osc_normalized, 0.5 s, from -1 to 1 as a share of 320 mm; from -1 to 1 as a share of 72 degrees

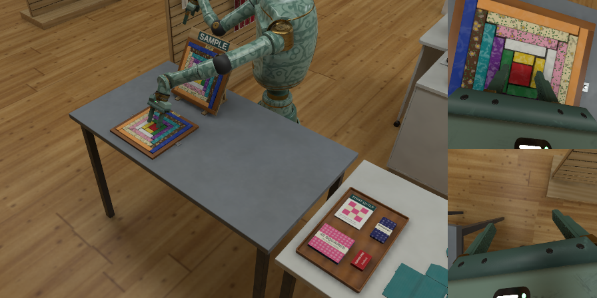R 492 -516 154, 33 -19 -93, -43 -90 3, 110. L 674 377 44, 35 35 -87, 71 -71 0, 51. Base. Camera 459 1990 1313, -6 -74 -67, -100 7 0

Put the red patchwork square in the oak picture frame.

[0.000, 0.000, 0.000, 0.000, 0.000, 0.000, -1.00, -0.198, 0.134, 0.255, 0.001, -0.001, -0.001, 0.07, 0.000, 0.000, 0.000]
